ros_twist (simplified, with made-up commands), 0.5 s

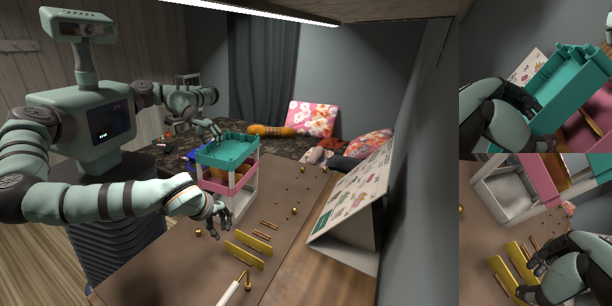R 612 -207 933, 23 -3 -97, 19 98 1, 22, tips 12 22 104, 18 57 105, 3 57 105. L 481 59 1054, 35 -4 -94, -92 15 -35, 30, tips 13 -18 104, 18 -61 105, 3 -61 105. Base. Camera 786 -606 1374, -31 84 -44, 94 33 -2

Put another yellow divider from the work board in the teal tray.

right_twist: {linear: {x: 0.089, y: 0.055, z: -0.120}, angular: {x: -0.06, y: -0.18, z: -0.17}}
right_gripper: {position: 0.023}
right_thumb: {thumb_x: 0.000, thumb_y: 0.000, thumb_z: 0.000}
right_index: {index_x: 0.000, index_y: 0.000, index_z: 0.000}
right_middle: {middle_x: 0.000, middle_y: 0.000, middle_z: 0.000}
left_twist: {linear: {x: 0.028, y: 0.061, z: 0.105}, angular: {x: 0.04, y: 0.07, z: -0.20}}
left_gripper: {position: 0.030}
left_thumb: {thumb_x: 0.000, thumb_y: 0.000, thumb_z: 0.000}
left_index: {index_x: 0.000, index_y: 0.000, index_z: 0.000}
left_middle: {middle_x: 0.000, middle_y: 0.000, middle_z: 0.000}
cmd_vel: {linear: {x: 0.000, y: 0.000}, angular: {z: 0.000}}
